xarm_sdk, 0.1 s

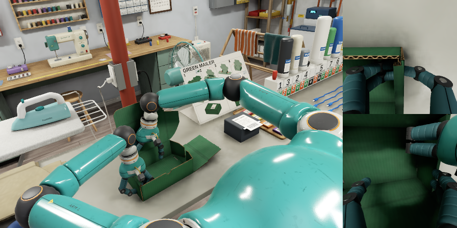R 554 25 74, 2 23 -97, 2 97 23, 122, tips 0 -68 145, 12 71 146, -12 70 146. L 487 106 16, -6 -1 -100, 9 100 -1, 6, tips 0 12 129, 12 -11 130, -12 -10 130. Base. Camera -115 323 674, 73 -47 -49, -59 -80 -9
right.set_servo_cartesian([553.8, 25.3, 74.3, 166.7, 1.2, 178.7])
right.set_gripper_position(820)
right.move_thumb(0.0, -68.2, 145.1)
right.move_index(11.5, 70.9, 145.5)
right.move_middle(-11.5, 70.2, 145.7)
left.set_servo_cartesian([486.8, 105.7, 16.2, -179.4, -3.2, 174.6])
left.set_gripper_position(39)
left.move_thumb(0.0, 12.0, 129.2)
left.move_index(11.5, -11.3, 129.5)
left.move_middle(-11.5, -10.4, 129.9)
base.move(0.0, 0.0, 0.0)

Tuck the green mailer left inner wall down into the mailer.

right.set_servo_cartesian([552.8, 19.5, 57.5, 171.1, 0.7, 178.7])
right.set_gripper_position(716)
right.move_thumb(0.0, -68.4, 145.1)
right.move_index(11.5, 45.4, 150.5)
right.move_middle(-11.5, 48.5, 150.1)
left.set_servo_cartesian([487.2, 105.8, 15.6, -179.4, -3.3, 174.5])
left.set_gripper_position(31)
left.move_index(11.5, -11.4, 129.0)
left.move_middle(-11.5, -10.4, 129.4)
